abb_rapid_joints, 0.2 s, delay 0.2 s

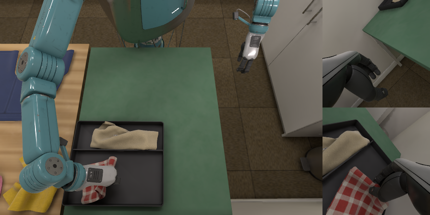R joints 57 52 -27 56 81 -80 -73, 565 -483 63, 2 -15 -99, 53 84 -12, 0, tips 16 43 122, 19 58 125, 4 54 123. L joints 31 47 -35 123 46 -68 10, 455 181 39, 0 0 -100, -78 63 0, 36, tips 15 -22 125, 21 -72 125, 4 -72 125. Torso joints 231. Base. Camera 671 -352 699, -32 21 -93, 53 84 1
T_ROB_R: MoveAbsJ [57.4,51.5,-26.7,56.2,81.0,-80.1,-72.8], vmax, fine, tool0;
T_ROB_R: g_MoveTo 0.0;
T_ROB_R: Set_thumb [16.4,42.9,122.4];
T_ROB_R: Set_index [19.2,57.5,124.9];
T_ROB_R: Set_middle [4.2,53.9,123.5];
T_ROB_L: MoveAbsJ [31.0,47.2,-35.1,123.0,45.5,-67.7,10.1], vmax, fine, tool0;
T_ROB_L: g_MoveTo 35.8;
T_ROB_L: Set_thumb [15.1,-21.5,124.5];
T_ROB_L: Set_index [21.2,-72.3,125.2];
T_ROB_L: Set_middle [3.9,-72.4,125.1];
Set_torso [231.0];
Set_base [0.0,0.0,0.0];

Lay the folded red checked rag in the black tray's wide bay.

T_ROB_R: MoveAbsJ [61.1,42.9,-31.7,52.4,73.5,-76.6,-68.6], vmax, fine, tool0;
T_ROB_R: Set_thumb [18.5,63.0,113.0];
T_ROB_R: Set_index [19.5,41.8,118.6];
T_ROB_R: Set_middle [4.1,49.4,120.9];
T_ROB_L: MoveAbsJ [31.0,47.2,-35.0,123.0,45.6,-67.6,10.1], vmax, fine, tool0;
T_ROB_L: g_MoveTo 36.1;
T_ROB_L: Set_thumb [15.2,-21.3,124.5];
T_ROB_L: Set_index [21.1,-72.2,125.2];
T_ROB_L: Set_middle [3.9,-72.5,125.1];
Set_base [0.0,0.1,0.0];
